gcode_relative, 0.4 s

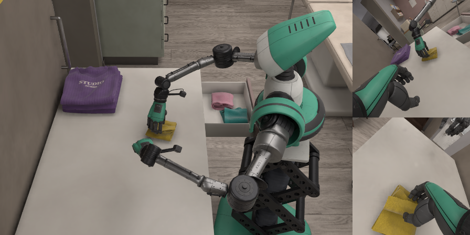R 546 -2 846, 1 -19 -98, 3 98 -19, 40, tips 15 19 124, 21 75 126, 4 74 125, -13 75 122, -28 77 109. L 506 313 975, 11 -18 -98, -50 84 -21, 46, tips 15 -16 124, 21 -77 125, 4 -77 125, -13 -78 122, -27 -80 109. Base. Camera 134 1310 2139, 19 -72 -67, -97 -26 1

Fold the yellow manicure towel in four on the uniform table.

T1 G91 G1 X-0.3 Y-24.6 Z0.0 A-2.6 B0.4 C-0.1 S40.4
T2 G91 G1 X0.0 Y0.0 Z0.0 A0.0 B0.0 C0.0 S46.2
